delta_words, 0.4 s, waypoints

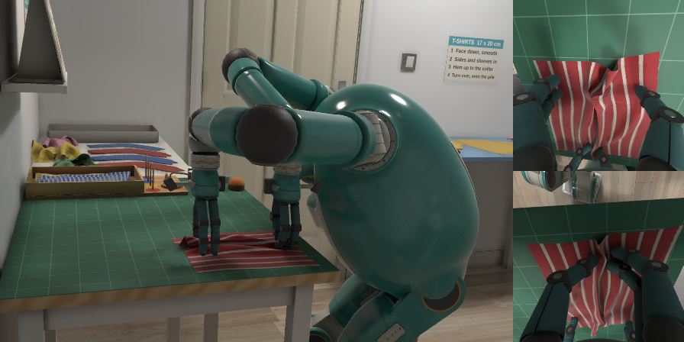R 75 394 1106, -2 100 -1, 32 0 -95, 14, tips 0 -8 147, 12 27 147, -12 19 147. L -88 388 1055, 1 99 -12, -28 12 95, 109, tips 0 64 146, 12 -62 147, -12 -63 147. Base. Camera 412, 1 22 98, 100 -6 0

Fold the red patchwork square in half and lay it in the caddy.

R right 1 down 3 near 2 tipaway 0 close 14t500525486i500479494m500481493 L down 1 near 1 tipaway 0 open 1t500501499i500500500m500500500 B500500500
